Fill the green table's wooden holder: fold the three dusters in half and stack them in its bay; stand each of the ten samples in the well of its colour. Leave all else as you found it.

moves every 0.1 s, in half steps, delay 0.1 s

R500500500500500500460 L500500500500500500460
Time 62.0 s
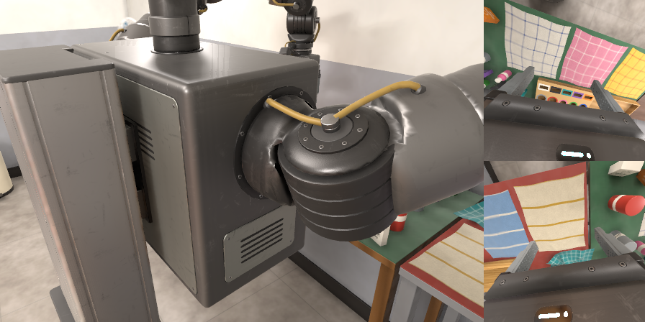C527 R624600395500600500437500578110e611510338 L541576499500600500437500577110e480493493

R492500503500496500460 L499502498500504500460
R481498508500492500460 L495504493500512500460
R464498518500484500460 L490508490500520500460
R448496527500476500460 L485510486500530500460
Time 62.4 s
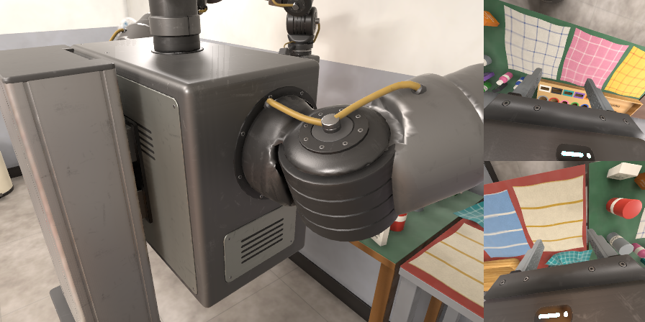C527 R622600396500600500434500575077e611510338 L540577499500600500441500580076e479493493

R439496531500472500470 L484512484500534500471
R436496531500470500500 L483514483500538500500
R436496531500470500500 L483514483500538500500
R437496532500470500500e484486536 L484514482500538500500
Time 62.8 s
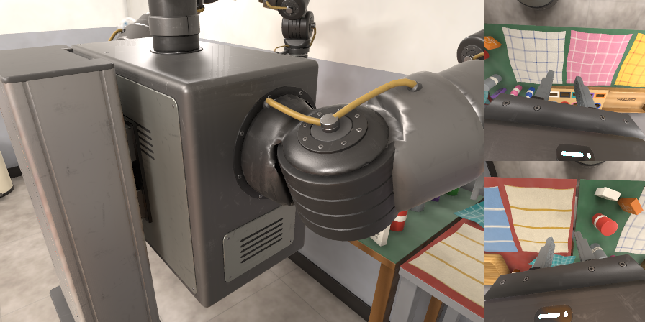C527 R611599402500600500421500562040e609509343 L537579496500600500461500592040e477493494

R437496532500472500500e482486537 L484514482500536500500
R437496532500472500500e482488537 L483514483500536500500
R436498531500470500500e482492537 L483514483500536500500
R439496531501470502500e481492538 L483514483500536500500
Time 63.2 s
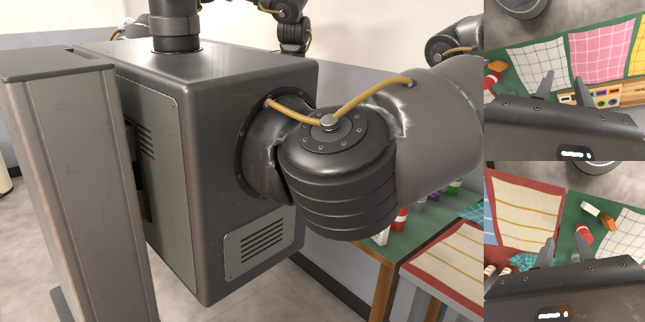C527 R599599408501600500411501545040e606507350 L534582492500600500485500599040e475493495

R438498530501470502500e477492541 L484516482500536500500
R437496532500472500500 L486514483500536500500
R436496531500470500500 L484514482500538500500
R437496532500470500500 L483514483500538500500e491510511
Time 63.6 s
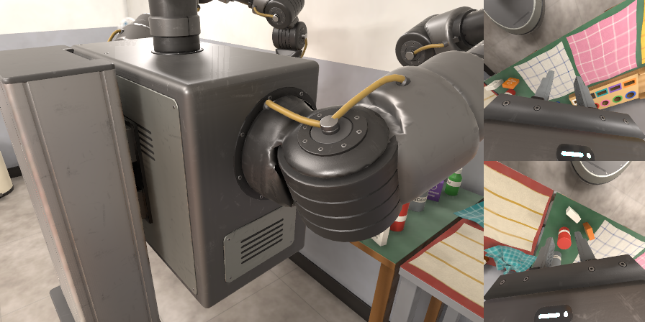C527 R586598414500600500404500527040e602505358 L531585489500600501509499600040e473494496

R437498532500470500500 L483514483500538500500e490514514
R437498532500472500500 L486514483498536501500e493512510
R436498531498472501500 L486514483500536500500e493506505
R438496530498472501500 L484514482500536500500e492502503
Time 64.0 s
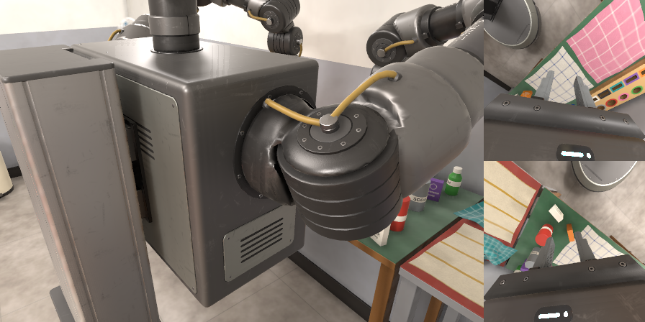C527 R574598421501600500400501507040e597504367 L528588486500600500534500594040e471495498

R436496531501470502500 L483514483500536500500e492500503
R437496532501470502500 L483514483500536500500
R437496532500470500500 L484514482500538500500
R437496532500472500500 L484514482500538500500
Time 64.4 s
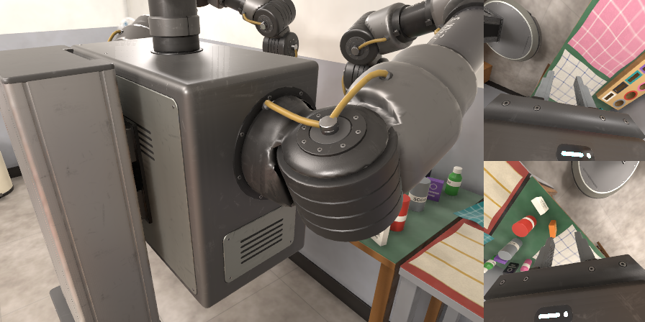C527 R562597427500600500401500487040e590503375 L525590482500600500556500583040e470496499

R436496531500470500500 L484514482500536500500
R438496530500470500500 L484514482500536500500
R439496531500470500500e452494539 L484514482500536500500
R439496531501472502500e449492536 L484514482500538500500
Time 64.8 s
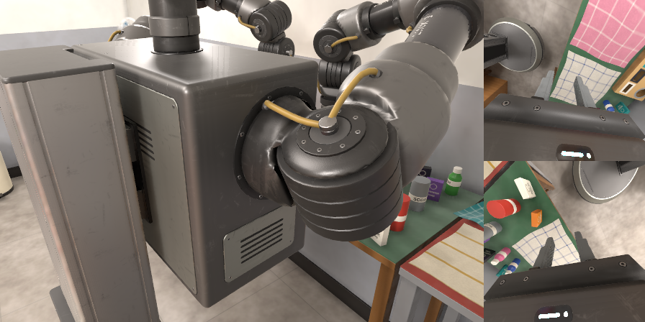C527 R550596433500600499405500468040e581502384 L522593479500600501575499566040e470497499

R445498529501476502500 L485514486498532501500
R456498521500480500500 L489512488498526501500
R472498513500486500500 L493506493500516500500
L497502495
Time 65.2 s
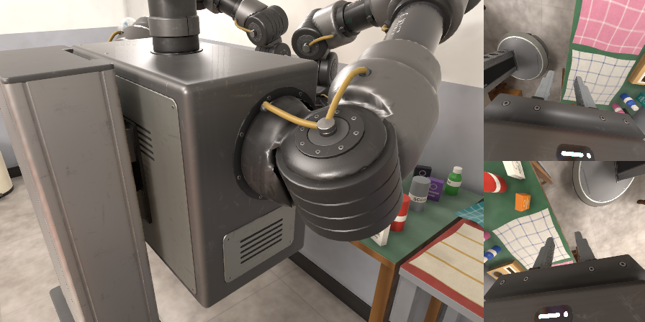C527 R540596438500600499412500453040e572501390 L519596476500600500587500550040e470498500

R498500501
hold
hold
hold
B500500505
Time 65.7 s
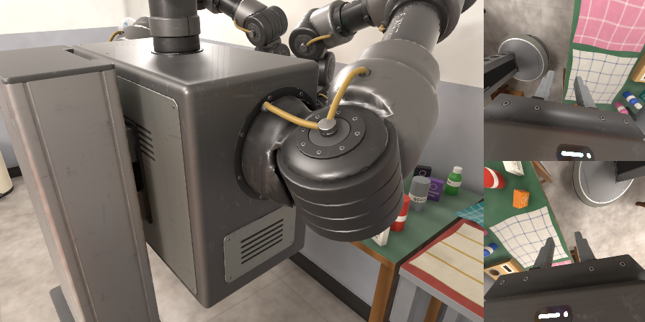C527 R539596439500600500412500452040e571501391 L519596476500600500588500548040e469498500

B500500514
B500500524
B500500532
R497500502 B500500540
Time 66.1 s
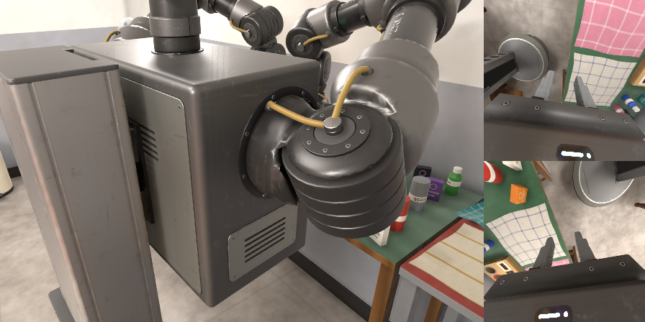C527 R537596441500600500414500449040e570501395 L515596477500600500586500551040e464498500

B500500549
R497500500 L497500500 B500500556
B500500563
B500500568
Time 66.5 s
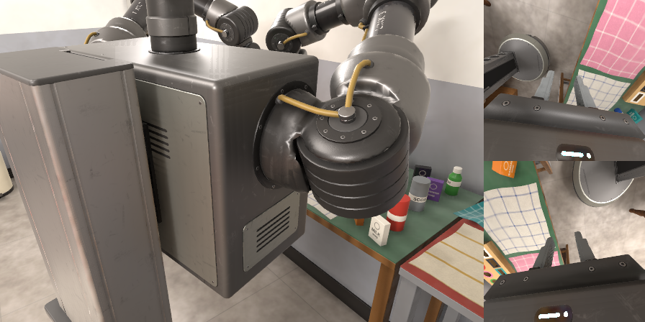C527 R525596450500600500422500437040e564501409 L498596483500600500578500563040e445498498

B500500573
B500500578
B500500581
L497498500 B500500582
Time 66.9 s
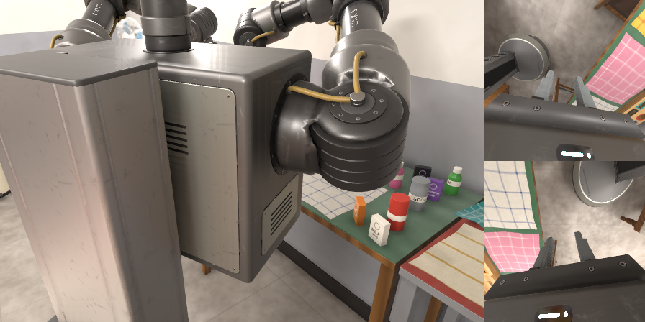C527 R501596461500600500440500420040e547501433 L467596486500600500560500580040e408498487

B500500584
B500500584
B500500583
B500500581
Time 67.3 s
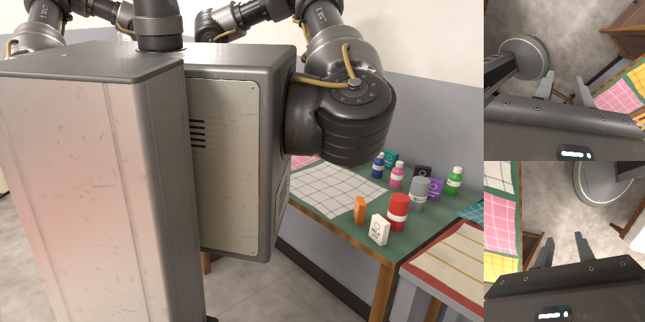C527 R478596465500600500458500409040e532501446 L439596483500600500542500591040e385498473

B500500576
B500500574
B500500568
L503500500 B500500561
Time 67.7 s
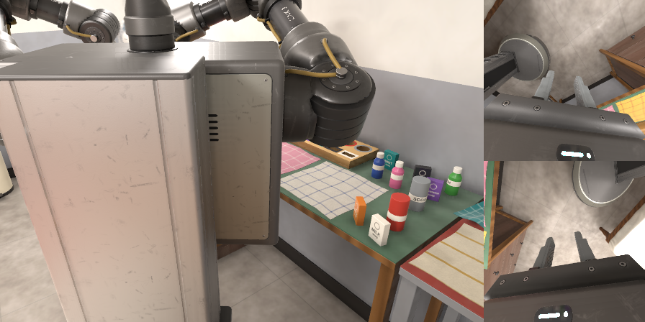C527 R453596465500600500480500402040e510501458 L411596473500600500520500598040e361498451

B500500555
B500500548
B500500540
B500500531
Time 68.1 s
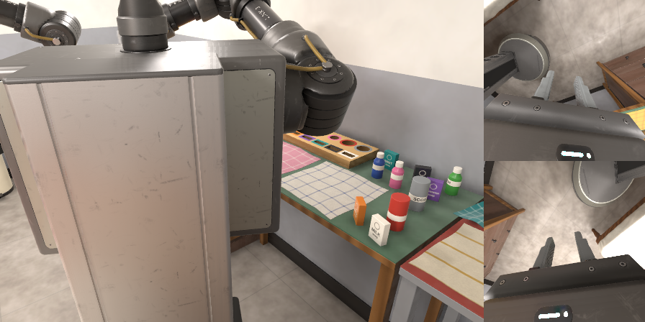C527 R436596460500600500497500400040e493501464 L393596462500600500503500600040e347498431

B500500522
B500500513
R504500502 L504500502 B501500505
B505500501
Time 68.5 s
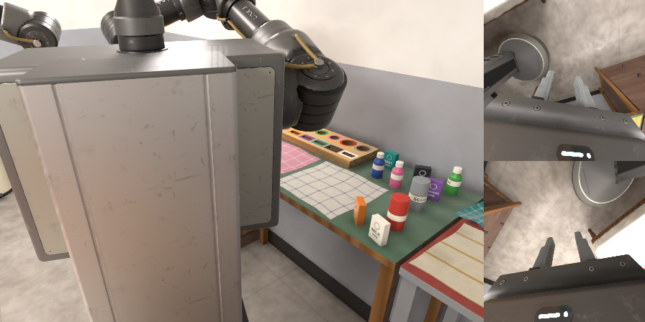C527 R429596458500600500504500400040e486501465 L386596456500600500496500600040e343498423

B513500499
B523500499
B532500499
B539500500
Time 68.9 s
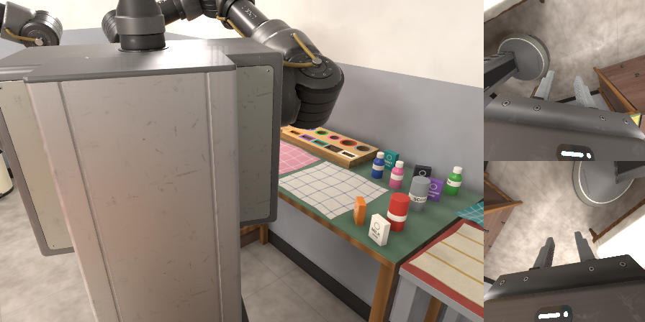C527 R428595462500600500504500400040e485501470 L386596460500600501496499600040e342498428

B546500500
B552500500
B559500500
B563500500
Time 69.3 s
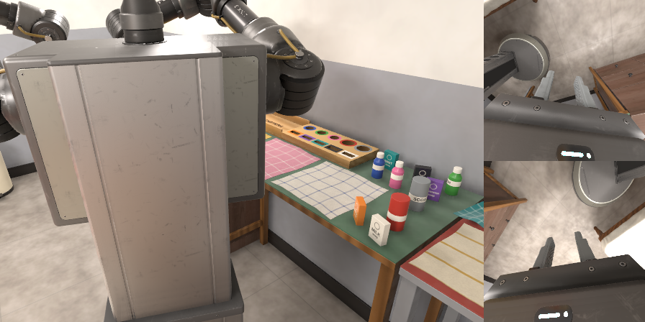C527 R424596481500600500504500400040e480501489 L381596479500600500496500600040e337498446

B567500500
B570500500
B571500500
B572500499
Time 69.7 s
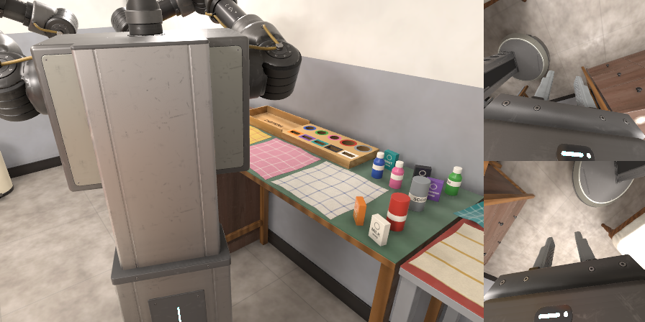C527 R418596509500600500504500400040e474501516 L375596507500600500496500600040e331498474

B571500499
B570500500
B568500500
B564500500
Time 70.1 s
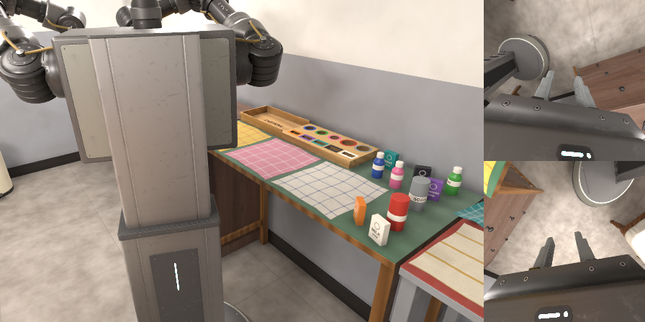C527 R411596539500600500504500400040e468501546 L368596537500600500496500600040e325498504

B559500500
B554500500
B547500500
B540500500
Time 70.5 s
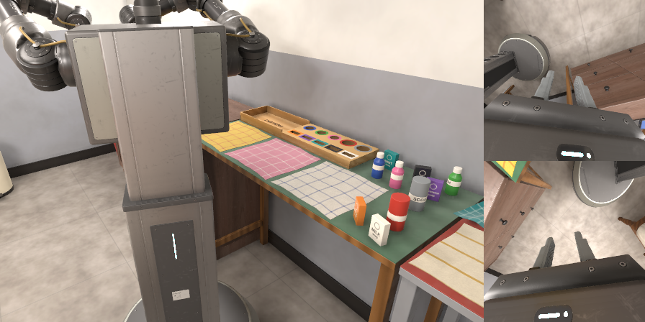C527 R405596564500600499504499400040e462501571 L363596562500600500496500600040e319498529

B532500500
B524500500
B515500500
hold
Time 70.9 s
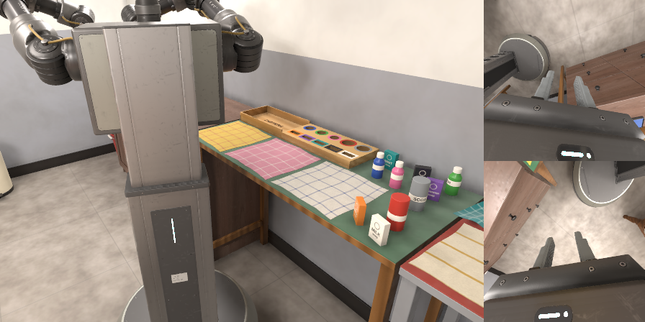C527 R402596578500600499504499400040e459501585 L360596577500600500496500600040e316498543

B501500496
B500500488
L502498499 B500500477
B500500467
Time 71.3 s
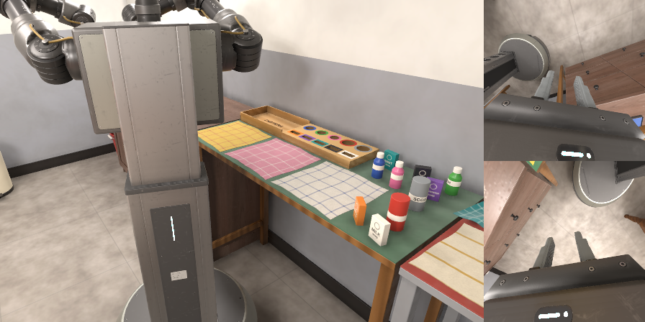C527 R403596580500600500503500400040e460501587 L360596578500600500497500600040e316498546

L503500505 B500500458
R504500502 B500500450
R504498499 B500500443
B500500436
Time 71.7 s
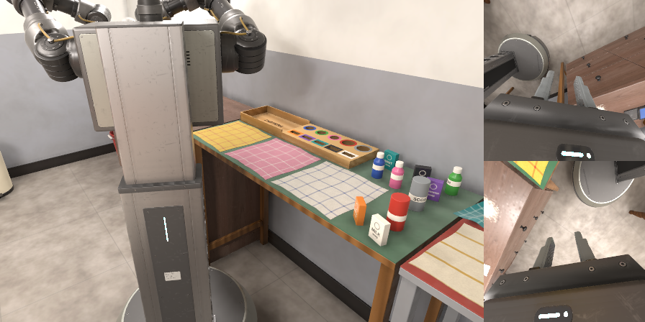C527 R415596584500600500491500400040e472501584 L373596588500600500509500600040e325498560

L503500500 B500500430
B500500425
B500500422
L502498499500502500500 B500500420
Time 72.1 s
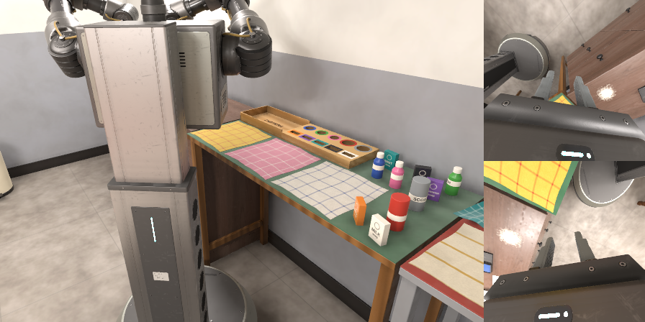C527 R437596587500600500471500404040e493501575 L396596600500600500529500596040e344498583

B500500417
B500500418
B500500419
B500500421
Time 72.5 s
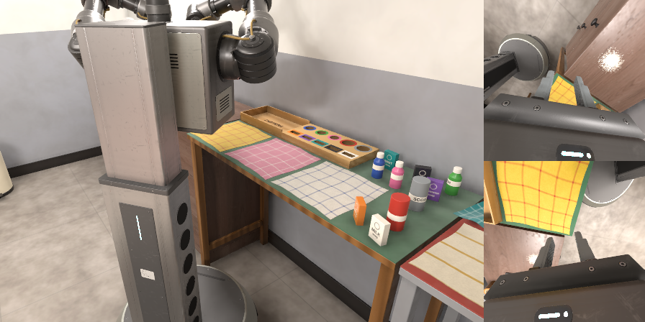C527 R463596585500600500449500414040e514501560 L426596607500600500552500585040e371498603

B500500423
B500500429
B500500435
B500500441
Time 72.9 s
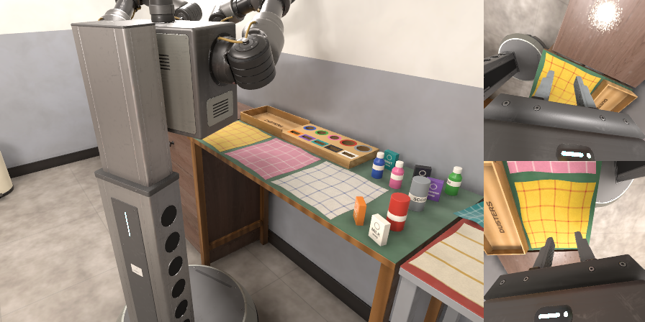C527 R486596577500600500431500428040e530501542 L455596607500600500570500572040e400498616

B500500449
B500500457
L497500500 B500500466
B500500475
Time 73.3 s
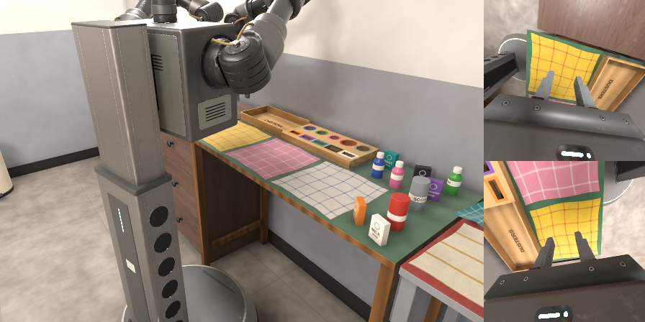C527 R500596569500600500420500440040e539501527 L475596603500600500580500560040e422498620

R498500501 L497500500500498500500 B500500485
R497500502 L497500502
hold
hold
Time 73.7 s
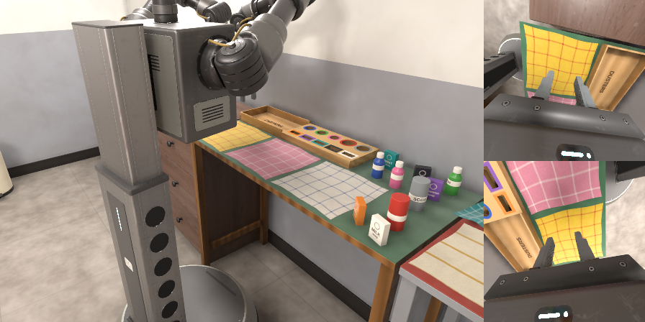C527 R505596566500600500417500444040e541501522 L481596601500600500583500556040e429498621

hold
hold
R500504500 L500504500
R496522501 L496522501
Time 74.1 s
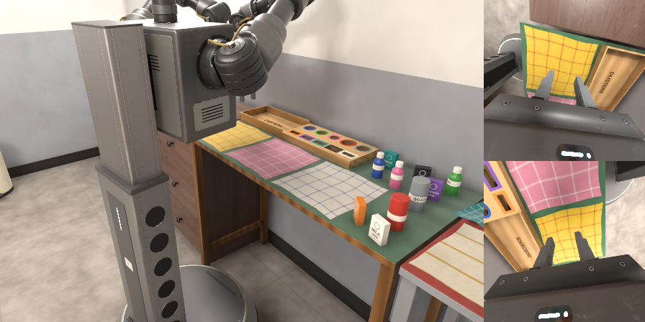C527 R504596567500600500417500444040e540501522 L480596602500600500583500556040e429498621

R491546504500498500500 L491546504500498500500
R486576505 L487576506
R484594509500498500500 L486594508500498500500e509584533
R483600507500498500500 L485600506500498500500
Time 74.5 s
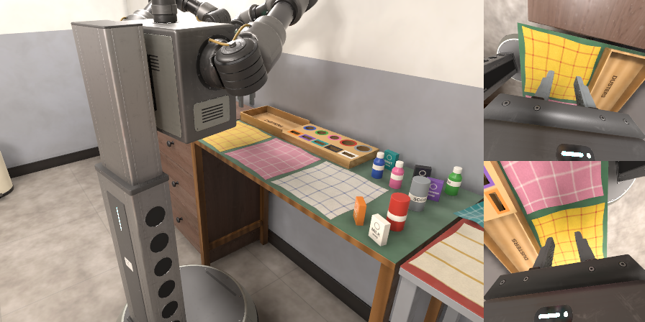C527 R503604567500600500418500443040e540507525 L479604602500600500582500557040e430504624

R483596507502496499500 L485594506500496500500
R486584505e485558523 L486584505
R491576501e488552518 L490574503e498576518
R496564501 L494564502
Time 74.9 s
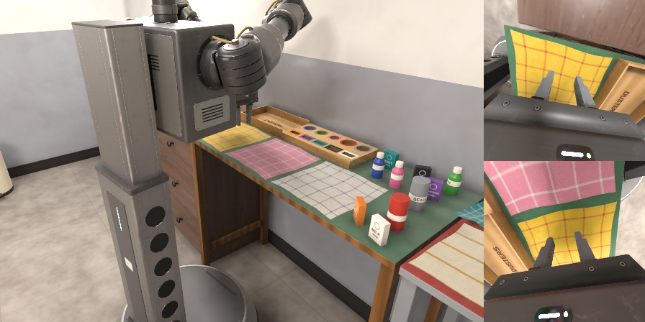C527 R500622568500600500419500441040e537521531 L476622604499600500581501559040e432519629

R498558501501500502500e501554509 L497558500
R498550501e506558505 L500550500
R500542500e505550504 L500542497
R500530500 L502530499
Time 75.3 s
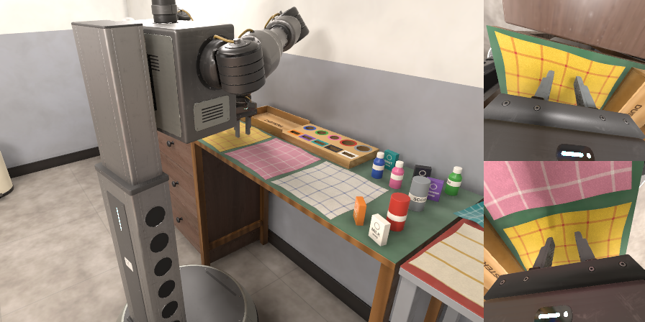C527 R499634569500600500419500441040e537531533 L475634604500600500581500559040e432531631

R500520500 L500520500
R499510498 L498510501
hold
hold
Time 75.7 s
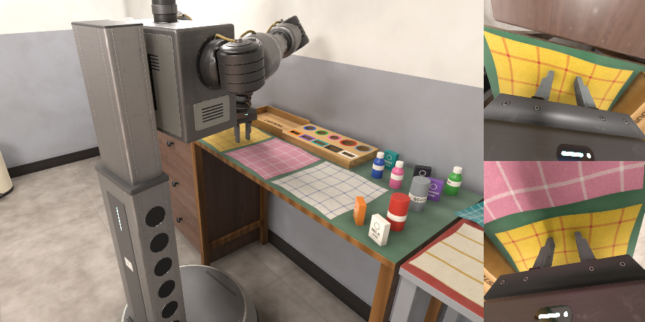C527 R499639569500600500419500441040e537536534 L475639604500600500581500559040e433534631

hold
hold
hold
R500502500 L500502500
R500504500
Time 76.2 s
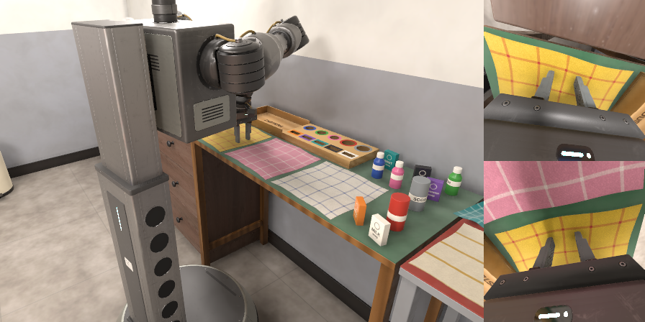C527 R499639569500600500419500441040e537535534 L475639604500600500581500559040e433534631

R500506500 L500504500
R500506500 L500506500
L500506500
L500508500
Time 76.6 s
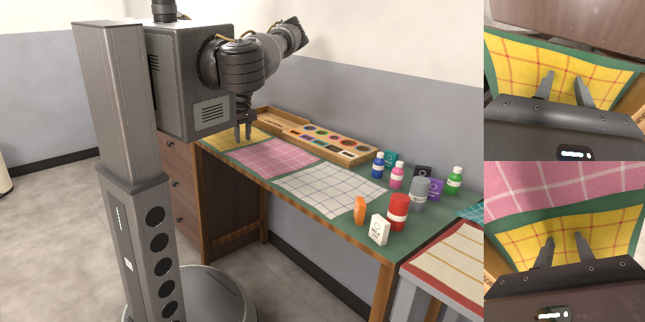C527 R499639569500600500419500441040e537536534 L475639604500600500581500559040e433535631

hold
R500506500500500500495 L500506500500500500495
hold
R500504500
hold
R500506500500500500495 L500504500500500500495
